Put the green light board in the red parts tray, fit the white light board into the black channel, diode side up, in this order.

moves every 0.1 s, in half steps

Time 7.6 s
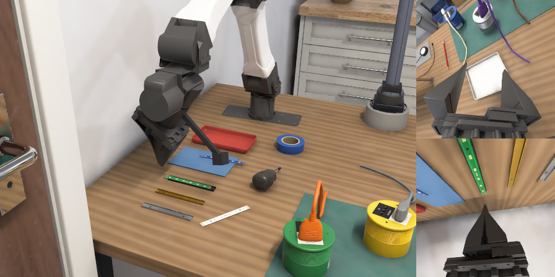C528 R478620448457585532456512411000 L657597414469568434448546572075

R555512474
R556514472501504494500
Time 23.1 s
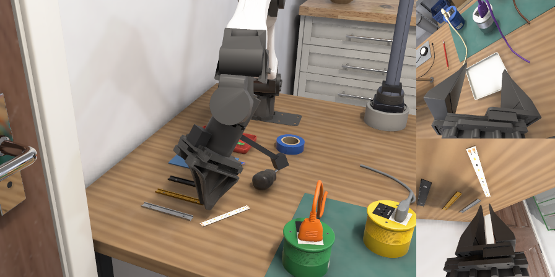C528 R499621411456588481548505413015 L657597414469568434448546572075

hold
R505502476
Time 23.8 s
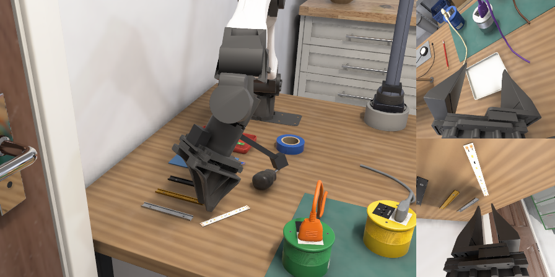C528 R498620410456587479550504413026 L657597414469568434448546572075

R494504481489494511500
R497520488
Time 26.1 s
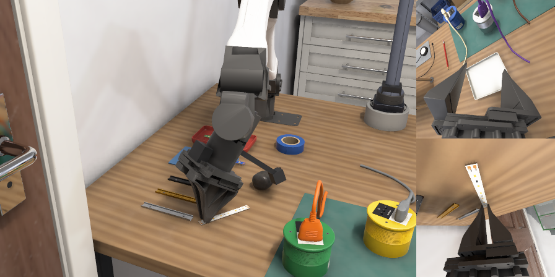C528 R498628411454586478551505414009 L657597414469568434448546572075

R466394536493530505500
R457378537485542508500
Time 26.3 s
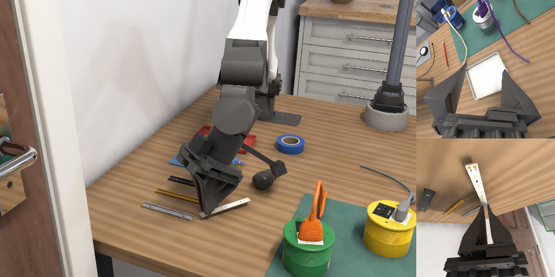C528 R498625413454587481549507413009 L657597414469568434448546572075

R445390556481558510500
R440420580483572510500
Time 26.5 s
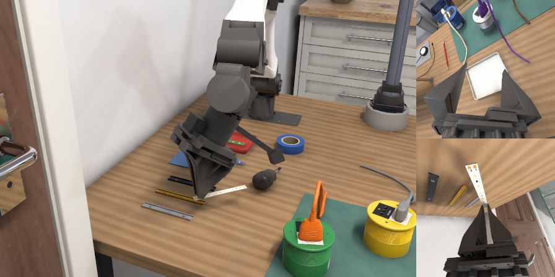C528 R495618415451585481541503409009 L657597414469568434448546572075

R438452601487582509500
R436478617489590509500
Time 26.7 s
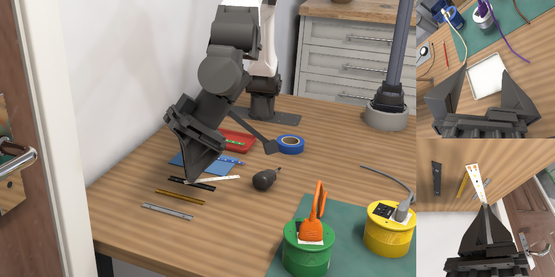C528 R490612420446583485524498403009 L657597414469568434448546572075

R437496625489594509500
R433500621487594511500
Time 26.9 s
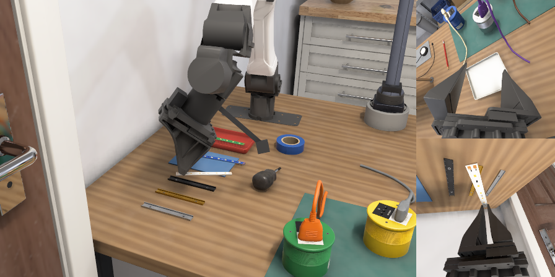C528 R488612426445583493510498401009 L657597414469568434448546572075

R433498603480588514500
R434498585476578515500
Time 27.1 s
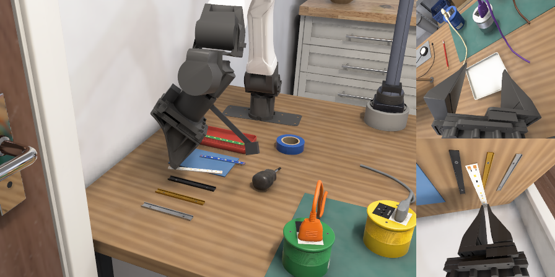C528 R483614435443582504487495401009 L657597414469568434448546572075

R439510573478566516500
R450526569484552512500
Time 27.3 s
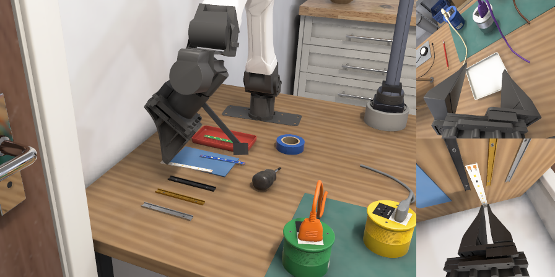C528 R479615440442581509473492404009 L657597414469568434448546572075

R461534556491538511500
R473532541493526507500
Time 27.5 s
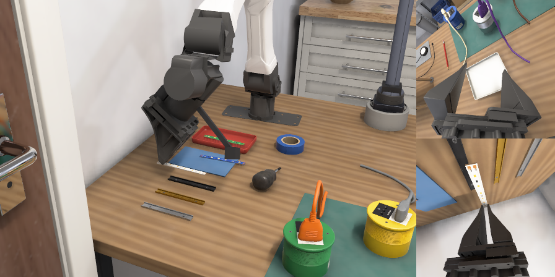C528 R478618445442580514465491407009 L657597414469568434448546572075

R481518524
hold
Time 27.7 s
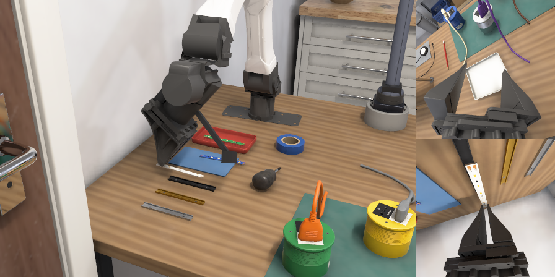C528 R477620447442580516462491408009 L657597414469568434448546572075

R486496502
hold
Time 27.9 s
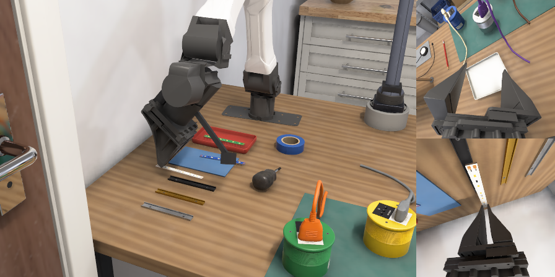C528 R477621447442580516462490408009 L657597414469568434448546572075

hold
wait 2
R491496495492502503500
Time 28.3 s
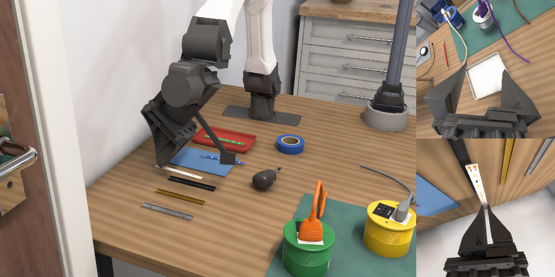C528 R477621446442580515462490408009 L657597414469568434448546572075

R493502489490498503500
R493512491488498501500
